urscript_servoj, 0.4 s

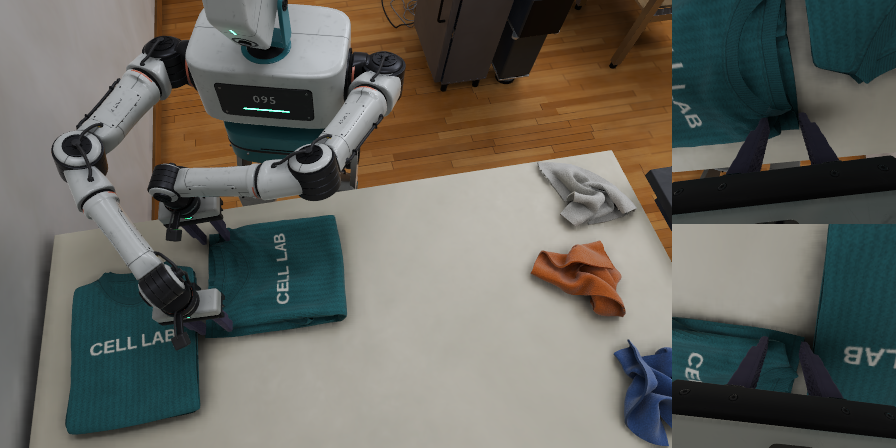R joints 99 17 -108 67 -71 75 34, 564 -77 836, 0 12 -99, 21 -97 -12, 50. L joints 100 -16 -102 77 -74 84 103, 345 -131 834, -4 11 -99, 23 -97 -12, 48. Torso joints 278. Base. Camera 807 242 1871, -45 -7 -89, -12 99 -2
servoj([1.7245, 0.2908, -1.8846, 1.1612, -1.2376, 1.3012, 0.5950]) # right
rq_move(156) # right
servoj([1.7515, -0.2867, -1.7864, 1.3358, -1.2967, 1.4687, 1.8020]) # left
rq_move(160) # left
set_torso([0.278])
set_base([0.000, 0.000, 0.0000])

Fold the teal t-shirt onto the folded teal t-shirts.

servoj([1.7429, 0.3021, -1.8901, 1.2100, -1.2474, 1.3019, 0.6315]) # right
rq_move(140) # right
servoj([1.7650, -0.2631, -1.7766, 1.3832, -1.3001, 1.4566, 1.8249]) # left
rq_move(134) # left
set_base([0.000, 0.000, -0.0002])
